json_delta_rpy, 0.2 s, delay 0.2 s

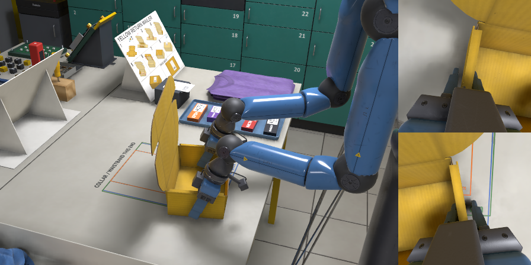R 481 -116 28, 41 -6 -91, 9 -99 10, 32. L 457 134 24, 38 10 -92, 9 -99 -7, 29. Base. Camera 281 1118 877, 15 -85 -51, -98 -19 2

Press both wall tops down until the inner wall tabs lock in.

{"right": {"position": {"x": 0.3, "y": 0.7, "z": -6.5}}}
